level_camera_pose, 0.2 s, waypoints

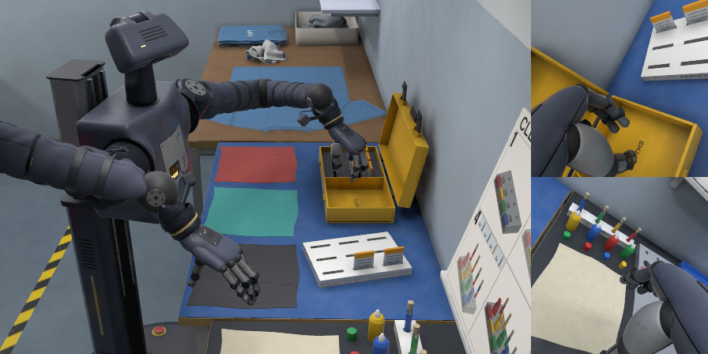R -88 735 924, 0 100 0, 97 0 -25, 96, tips 15 -12 123, 21 106 124, 4 106 125, -13 107 122, -28 104 102. L 212 822 1516, 1 100 1, -79 0 61, 29, tips 15 -25 125, 24 -68 126, 6 -69 125, -10 -40 66, -21 -39 60. Base. Camera 946, -1 48 88, 100 1 0
R478684481500600500597500475096t500500500i500500500m500500500r500500500l500500500 L553706629501600501421500561029t500500500i500500500m500500500r500500500l500500500 B500500500

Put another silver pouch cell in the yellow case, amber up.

L554705608501600501434500575028r500500499 B500500499
